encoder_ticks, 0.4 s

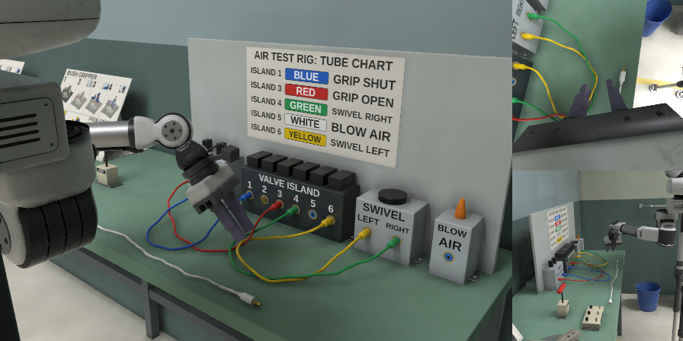R joints -92 91 87 134 71 59 28, 608 26 111, 25 -53 -81, -91 -41 -1, 32. Torso joints 609. Base. Camera 16 -583 521, 68 66 -33, 69 -72 -1
1002,3087,3032,3575,2860,2715,2364,32,609,0,0,2048

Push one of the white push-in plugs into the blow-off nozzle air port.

1018,3029,3096,3582,2848,2766,2548,32,609,0,0,2048
